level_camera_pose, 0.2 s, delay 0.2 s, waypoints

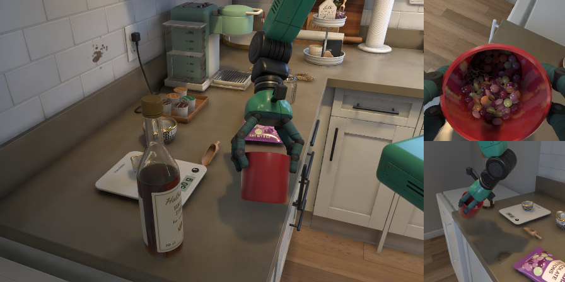R 106 387 584, -7 70 -72, -98 -17 -7, 77, tips 19 -45 147, 18 48 147, -18 48 146, -18 -46 146. Camera 1419, 0 49 87, 100 0 0
R527597396493570428402483493077t500500500i500500500m500500500r500500500

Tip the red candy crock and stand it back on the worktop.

R526600394496589455400496502063t499520498i500469496m500470496r500530496
